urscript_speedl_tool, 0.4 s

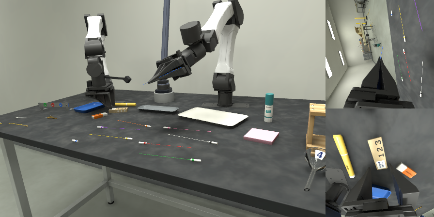R -240 249 999, -1 100 4, -7 4 -100, 50. L -43 112 725, -71 37 -59, 43 90 4, 0. Camera 280, -2 27 96, 100 7 0

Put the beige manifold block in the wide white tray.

speedl(in_tool([0.000, 0.006, 0.041, -0.02, 0.00, -0.01]), a=5) # right
rq_move(84) # right
speedl(in_tool([0.001, 0.001, 0.000, 0.00, 0.00, 0.00]), a=5) # left
rq_move(255) # left
